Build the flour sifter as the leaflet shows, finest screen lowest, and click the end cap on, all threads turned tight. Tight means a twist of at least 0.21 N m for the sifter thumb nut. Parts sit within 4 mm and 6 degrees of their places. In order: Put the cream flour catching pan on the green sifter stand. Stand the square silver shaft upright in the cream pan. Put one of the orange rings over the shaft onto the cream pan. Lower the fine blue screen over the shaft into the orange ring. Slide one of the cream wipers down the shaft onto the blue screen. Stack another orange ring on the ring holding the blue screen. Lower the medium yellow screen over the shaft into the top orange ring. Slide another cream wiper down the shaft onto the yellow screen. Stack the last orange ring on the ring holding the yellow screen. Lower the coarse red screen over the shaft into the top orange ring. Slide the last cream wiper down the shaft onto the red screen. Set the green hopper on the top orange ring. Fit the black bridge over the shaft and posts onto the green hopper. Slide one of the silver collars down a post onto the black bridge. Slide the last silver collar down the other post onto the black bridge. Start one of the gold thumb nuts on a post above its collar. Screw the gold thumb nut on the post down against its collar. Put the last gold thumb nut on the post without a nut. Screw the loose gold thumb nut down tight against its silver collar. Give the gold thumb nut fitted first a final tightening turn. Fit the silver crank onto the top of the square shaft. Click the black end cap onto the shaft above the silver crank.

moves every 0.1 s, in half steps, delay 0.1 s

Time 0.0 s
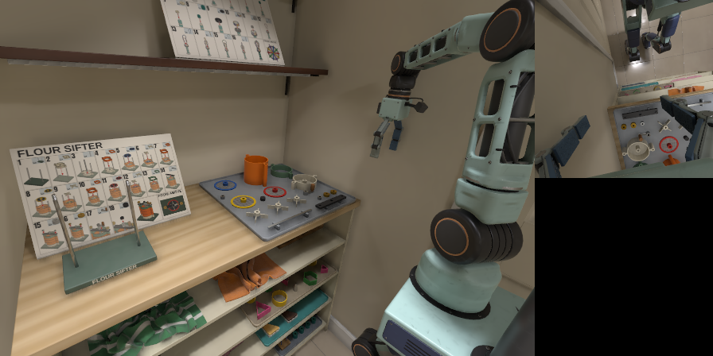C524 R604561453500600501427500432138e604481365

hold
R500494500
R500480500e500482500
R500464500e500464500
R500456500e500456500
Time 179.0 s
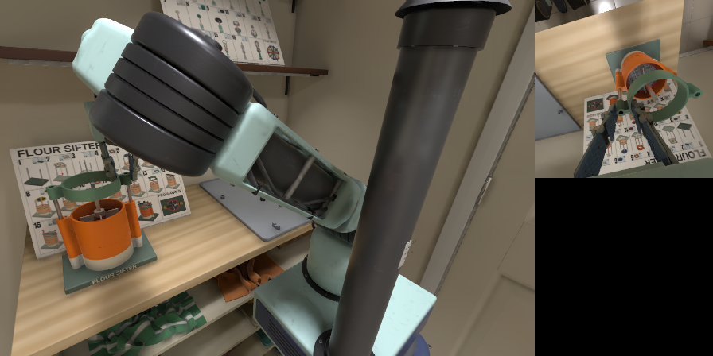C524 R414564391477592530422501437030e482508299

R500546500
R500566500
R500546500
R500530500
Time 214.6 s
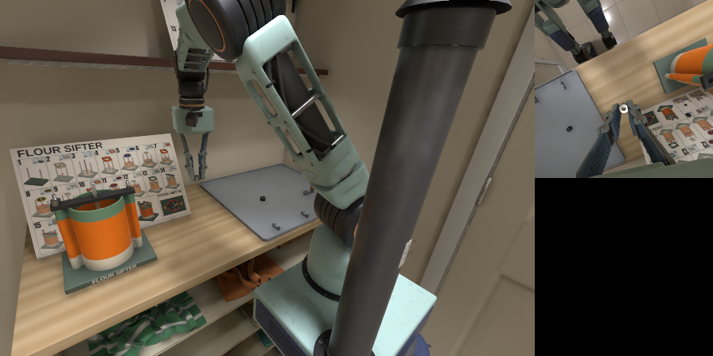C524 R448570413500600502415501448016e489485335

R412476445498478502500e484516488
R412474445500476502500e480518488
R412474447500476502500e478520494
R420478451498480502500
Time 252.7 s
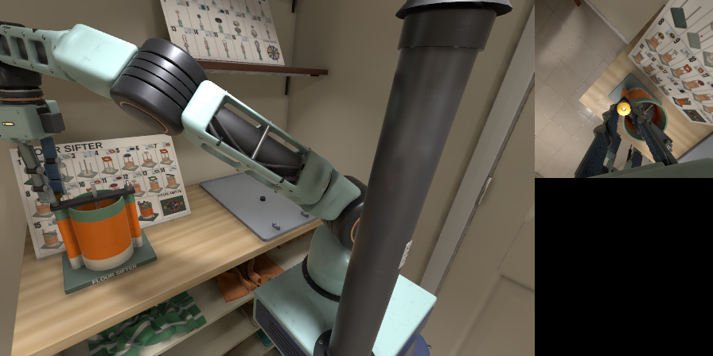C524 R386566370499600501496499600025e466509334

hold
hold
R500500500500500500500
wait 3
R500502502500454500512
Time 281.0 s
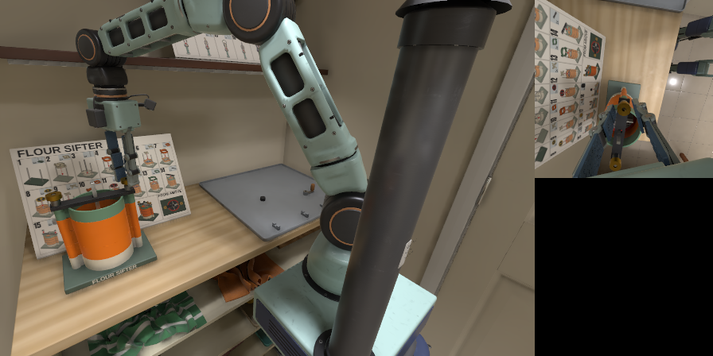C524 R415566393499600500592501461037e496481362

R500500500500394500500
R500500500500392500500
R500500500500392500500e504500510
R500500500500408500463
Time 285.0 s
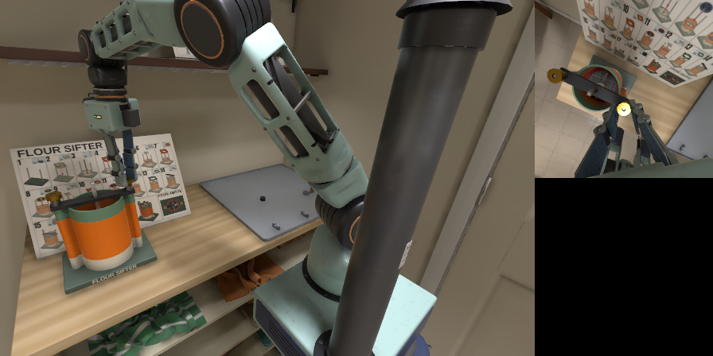C524 R415566393499600501504499600027e486487341

R502502502500392500500
R500500498500392500500e510490516
R500498498500394500500
R500498500500392500500
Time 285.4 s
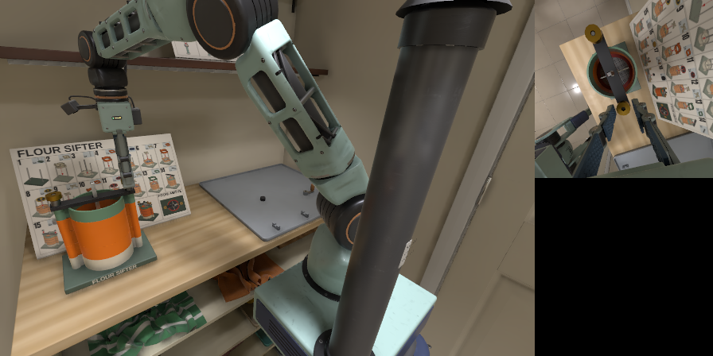C524 R415566393500600501430499572037e488485345

R500500500500392500500
R500500498500392500500
R500500498500392500500
R500500500498394500500
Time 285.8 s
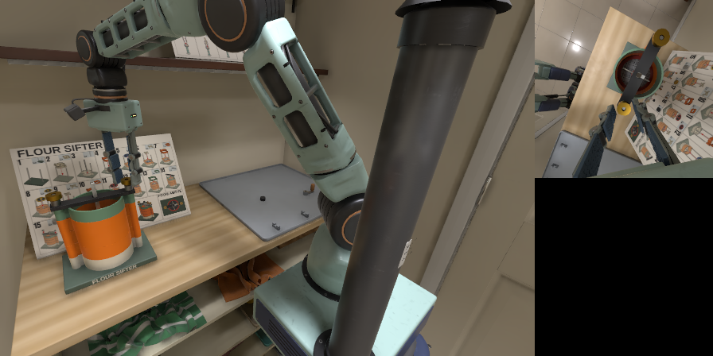C524 R415566393499600501400500497037e491483350

R500500500498394500500
R500498500500392500500e506498512
R500498500500392500500
R500500500500392500500
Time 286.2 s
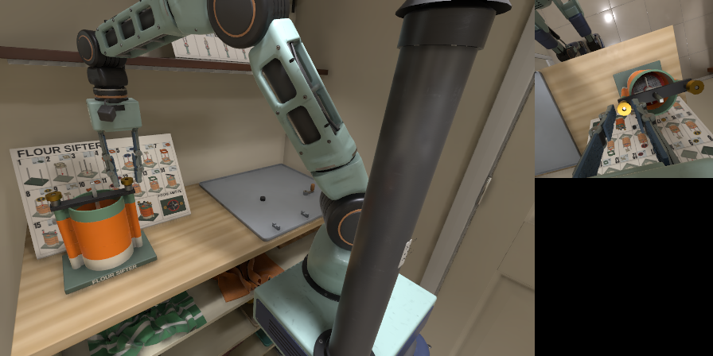C524 R415566393499600501426500432037e492482353

R500500502500394500500
R500500500500394500500
R498500500500394500500
R500500500500392500500
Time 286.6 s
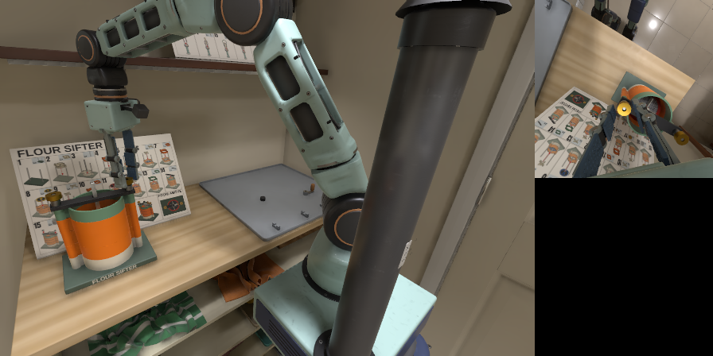C524 R415566393500600501508501400037e494482358

R500500500500394500500
R500500500500394500500
R500500500500394500500e504498510
R500500500500394500500
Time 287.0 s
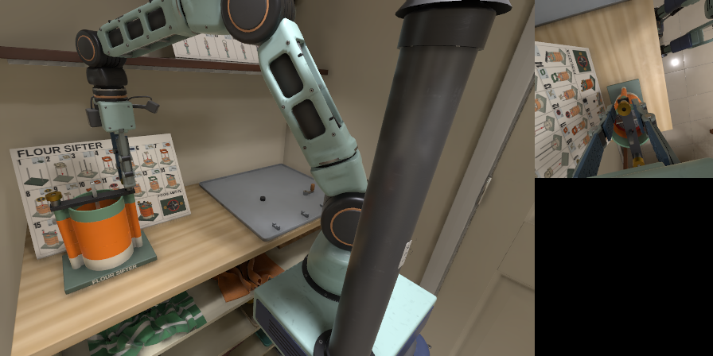C524 R415566393500600501578501437037e496481361

R500500498500394500500
R500500500500392500500
R500500500500392500500
R500500500500392500500
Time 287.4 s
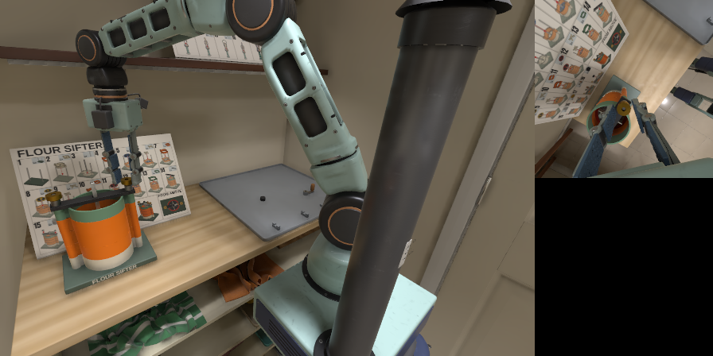C524 R415566393499600501600501503037e497481363

R500500500500392500500
R500500500500408500463
R500500500500484500500
R500500500500564500500
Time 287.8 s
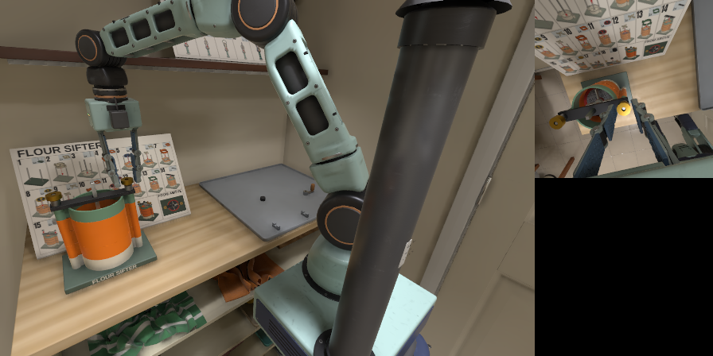C524 R415566393499600501579500562026e498481367

R500500500500600500500e492500478
R500500500500606500500
R500500500500608500500
R500500500500608500500
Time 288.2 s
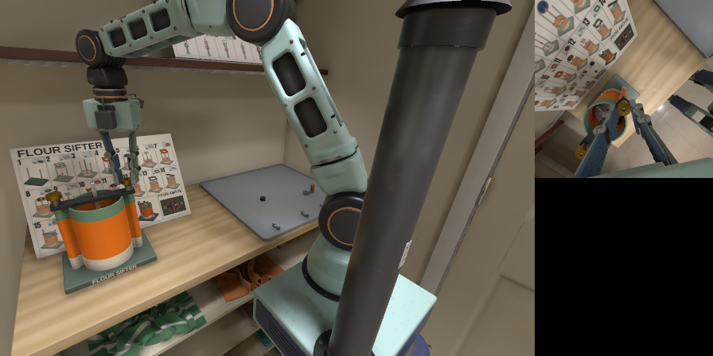C524 R415566393499600501599501487025e497481363

R500500500500606500500
R500500500500606500500
R500500500500606500500
R500500500500606500500
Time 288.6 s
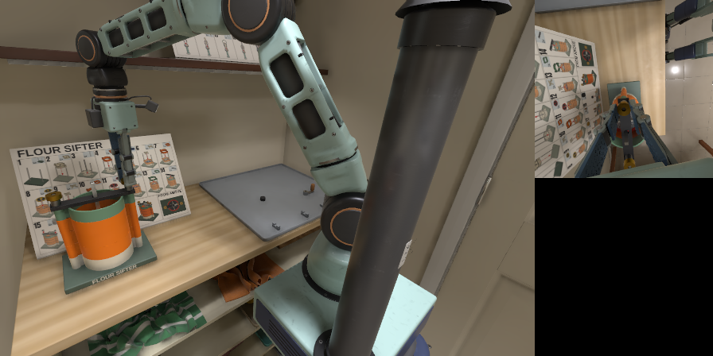C524 R415566393499600501567501426025e496481361

R500500500500606500500
R500500500500608500500e490502480
R500500500500608500500
R500500500500606500500
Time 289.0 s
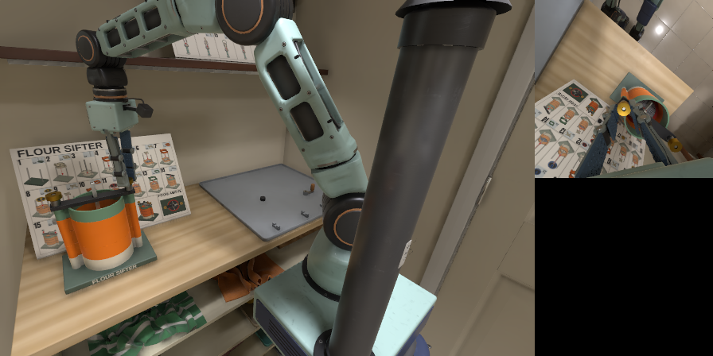C524 R415566393500600501492501400025e494482357

R500502502500608500500
R500502502500608500500
R500502502500608500500
R500502502500608500500
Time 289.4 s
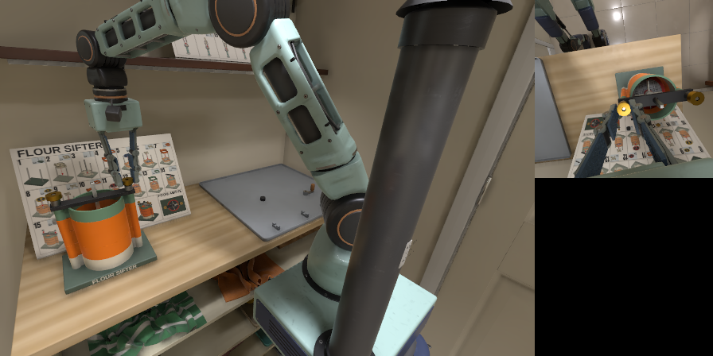C524 R415566393499600500416500446025e492482353

R500502502500606500500e490506478
R500502502500606500500
R500502502500608500500
R500502502500608500500
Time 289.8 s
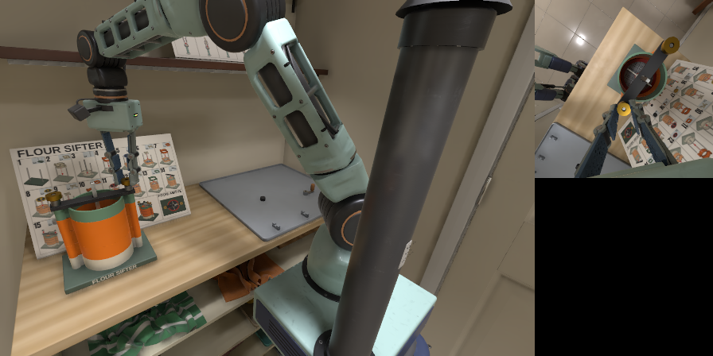C524 R415566393499600500401499513025e491483350

R500502502500606498500
R502502502500606498500
R502502502500608498500e486510474
R502502502500608498500
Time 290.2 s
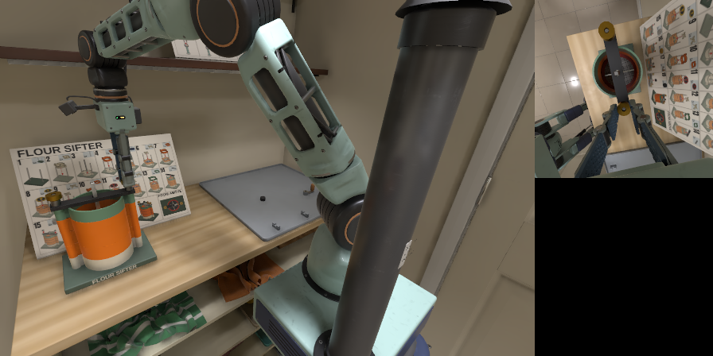C524 R415566393499600500441499581025e489485346

R502502502500608498500
R502502502500600498500
R502502502500562498500
R502502502500522498500
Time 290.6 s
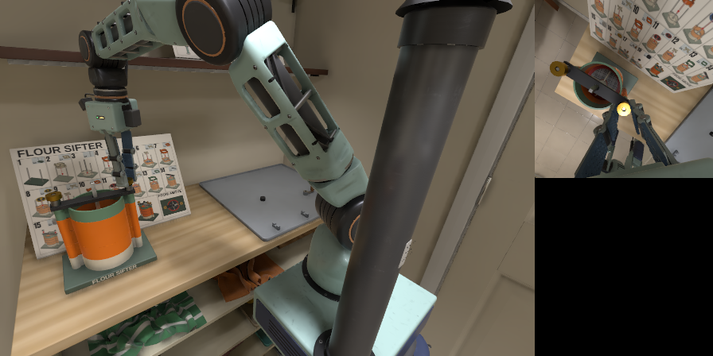C524 R415566393499600500515500599025e485487340

hold
hold
R502502502500454500512
R502502502500408500500
